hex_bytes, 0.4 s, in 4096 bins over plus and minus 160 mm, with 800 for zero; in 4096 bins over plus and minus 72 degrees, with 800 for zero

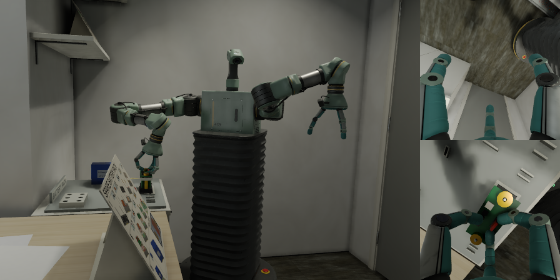R -281 369 1579, -27 96 4, 94 25 24, 28, tips 0 -22 132, 19 11 133, -19 11 133. L 471 137 1329, 0 100 0, -93 0 36, 142, tips 0 82 147, 71 -41 147, -71 -41 147. Base. Camera 470, 0 13 99, 100 -3 0

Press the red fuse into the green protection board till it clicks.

80C7E378D6E5793800CC28008008008008008008008008007FE8047FD800800800000800800800800800800800800800800800800
